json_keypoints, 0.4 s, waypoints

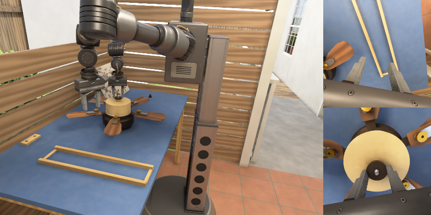R 425 -73 959, 0 0 -100, 98 20 0, 40. L 425 350 1066, 0 0 -100, 65 76 0, 48. Base. Camera 80 1183 1436, 5 -92 -39, -100 -8 6
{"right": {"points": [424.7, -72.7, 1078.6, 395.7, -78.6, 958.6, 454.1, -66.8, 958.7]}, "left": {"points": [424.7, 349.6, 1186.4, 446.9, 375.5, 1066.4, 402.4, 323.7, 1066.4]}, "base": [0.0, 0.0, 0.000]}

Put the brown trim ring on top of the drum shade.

{"right": {"points": [424.6, -72.6, 1077.6, 386.8, -79.9, 957.6, 462.9, -65.3, 957.7]}, "left": {"points": [424.7, 349.5, 1186.3, 447.0, 375.5, 1066.3, 402.4, 323.6, 1066.3]}}
